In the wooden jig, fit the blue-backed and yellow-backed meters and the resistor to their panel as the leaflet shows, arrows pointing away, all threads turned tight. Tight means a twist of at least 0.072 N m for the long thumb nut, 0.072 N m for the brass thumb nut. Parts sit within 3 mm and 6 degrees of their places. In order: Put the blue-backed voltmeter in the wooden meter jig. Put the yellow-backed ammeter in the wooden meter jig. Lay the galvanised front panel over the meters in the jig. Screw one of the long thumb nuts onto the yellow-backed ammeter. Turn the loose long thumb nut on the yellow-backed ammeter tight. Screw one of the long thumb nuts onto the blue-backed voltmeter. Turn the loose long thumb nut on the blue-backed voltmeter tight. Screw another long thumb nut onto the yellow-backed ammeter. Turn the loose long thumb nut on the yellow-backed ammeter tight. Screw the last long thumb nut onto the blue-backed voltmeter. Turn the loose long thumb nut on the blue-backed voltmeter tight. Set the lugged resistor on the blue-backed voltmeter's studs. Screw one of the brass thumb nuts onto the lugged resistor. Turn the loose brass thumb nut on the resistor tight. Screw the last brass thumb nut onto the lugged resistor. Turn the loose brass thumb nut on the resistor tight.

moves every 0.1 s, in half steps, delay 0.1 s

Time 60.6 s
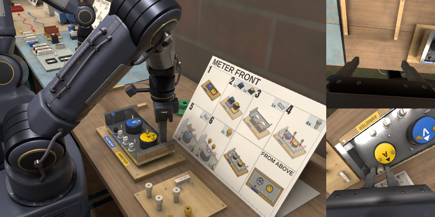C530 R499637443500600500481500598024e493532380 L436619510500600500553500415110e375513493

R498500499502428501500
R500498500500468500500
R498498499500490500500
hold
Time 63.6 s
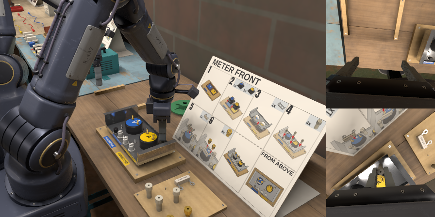C530 R499637443500600500486500401017e473520397 L436619510500600500553500415110e375513493

R498500499500614500500
R498500499500616500500
R498500499500616500500
R498500499500614500500
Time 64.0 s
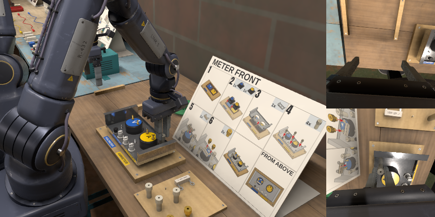C530 R499637443500600500418500443017e468519402 L436619510500600500553500415110e375513493

R498500499500614500500
R498500499500606500510
R498500499500558500508
R498500499498500499500
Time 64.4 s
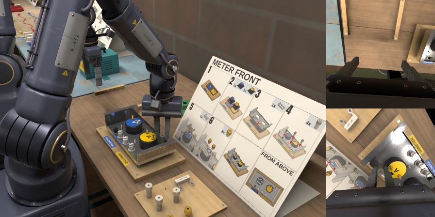C530 R499637443500600500402500519017e462518409 L436619510500600500553500415110e375513493

R498500499498444499500
R499498497500408500500
R499498497502390501500
R499498497500386500500
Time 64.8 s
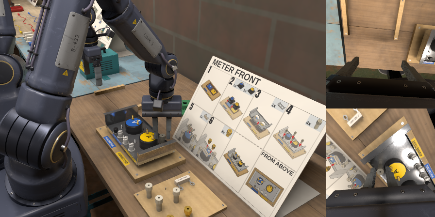C530 R499637443500600500400500492025e464518407 L436619510500600500553500415110e375513493

R500498500500386500500
R500498500500386500500
R498500499500388500500
R498500499500386500500e532508471
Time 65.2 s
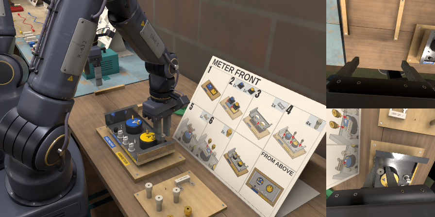C530 R499637443500600500437500422025e469519401 L436619510500600500553500415110e375513493

R499500497500390500500
R501498498500390500500
R498498499500390500500
R498498499500388500500
